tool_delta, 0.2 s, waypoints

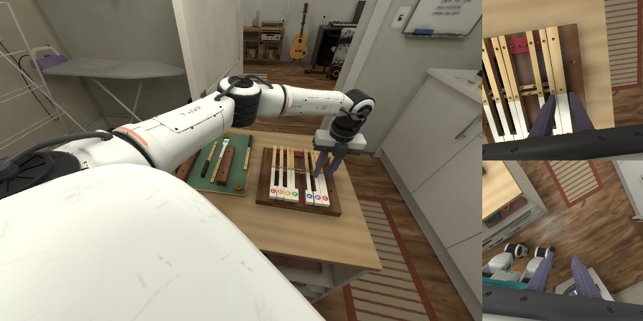R 372 273 -138, 0 100 1, 66 0 -75, 40. L 284 467 412, 0 100 0, 98 0 -18, 30. Base. Head 48 44. Camera 1348, 0 70 72, 100 0 0

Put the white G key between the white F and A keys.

R500500500 L500500495500500500506 B500500500
